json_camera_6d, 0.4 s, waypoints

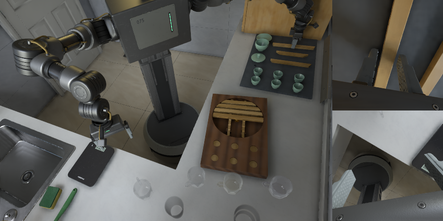R -197 119 862, 16 61 78, -92 37 -10, 110. L 828 -429 1420, 16 60 78, -37 77 -52, 31. Base. Camera 1010, -16 -61 -78
{"right": {"position": [-0.197, 0.119, 0.862], "rotation": [0.350, 0.704, -0.618, -0.923, 0.371, -0.100], "gripper": 0.110}, "left": {"position": [0.828, -0.429, 1.420], "rotation": [0.914, 0.210, -0.346, -0.373, 0.769, -0.519], "gripper": 0.031}, "base": [0.000, 0.000, 0.000]}

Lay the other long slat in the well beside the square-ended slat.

{"right": {"position": [-0.197, 0.119, 0.862], "rotation": [0.350, 0.704, -0.618, -0.923, 0.371, -0.100], "gripper": 0.110}, "left": {"position": [0.828, -0.428, 1.420], "rotation": [0.914, 0.210, -0.347, -0.373, 0.769, -0.518], "gripper": 0.016}, "base": [0.000, 0.000, 0.000]}
